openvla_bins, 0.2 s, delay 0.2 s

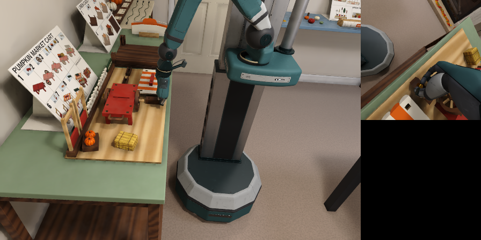R -91 -108 1161, -24 24 94, -4 96 -26, 0, tips 16 43 122, 18 63 108, 5 40 64. Base. Camera 1501, 8 -77 -63

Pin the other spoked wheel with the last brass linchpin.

127 115 117 128 128 128 0 128 128 128 128 128 128 128 128 128 128 128 128
